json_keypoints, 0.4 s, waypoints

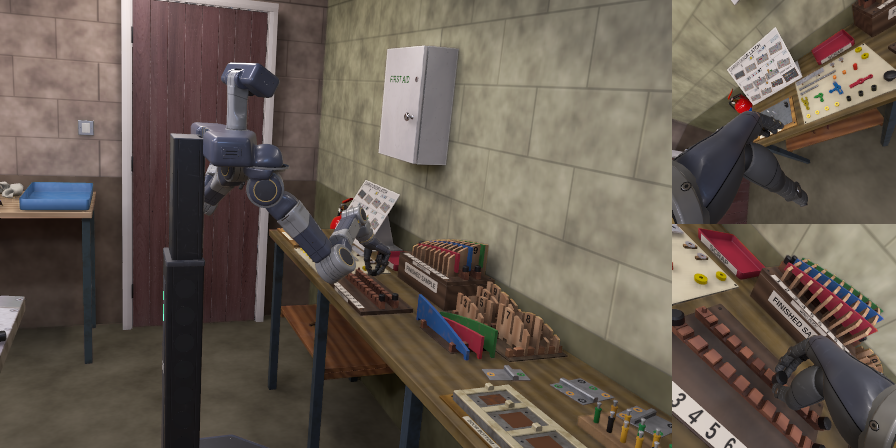R 541 26 93, 1 3 -100, 97 22 2, 14, tips 15 31 124, 23 61 125, 6 59 125, -10 42 56, -22 41 51. L 221 611 288, -1 0 -100, -97 -26 1, 96, tips 15 12 123, 21 -106 124, 4 -106 125, -13 -107 122, -28 -104 102. Base. Camera -298 -1874 710, 33 92 -22, 94 -32 7
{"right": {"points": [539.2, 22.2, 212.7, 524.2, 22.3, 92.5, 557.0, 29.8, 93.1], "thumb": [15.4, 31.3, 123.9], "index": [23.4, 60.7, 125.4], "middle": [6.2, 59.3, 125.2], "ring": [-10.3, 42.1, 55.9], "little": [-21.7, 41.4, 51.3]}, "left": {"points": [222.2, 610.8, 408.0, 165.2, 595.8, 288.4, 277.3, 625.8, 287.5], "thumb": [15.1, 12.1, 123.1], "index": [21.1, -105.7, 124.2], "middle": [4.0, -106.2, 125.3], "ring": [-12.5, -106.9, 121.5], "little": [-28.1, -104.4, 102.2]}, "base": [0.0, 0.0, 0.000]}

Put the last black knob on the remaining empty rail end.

{"right": {"points": [554.5, 164.5, 218.0, 546.5, 169.2, 97.9, 565.6, 175.5, 98.6], "thumb": [16.4, 47.0, 119.0], "index": [22.3, 52.7, 122.9], "middle": [5.5, 51.7, 121.3], "ring": [-10.1, 42.0, 55.9], "little": [-21.3, 41.4, 51.2]}, "left": {"points": [222.2, 610.8, 408.4, 165.3, 595.7, 288.8, 277.4, 625.7, 287.9]}}
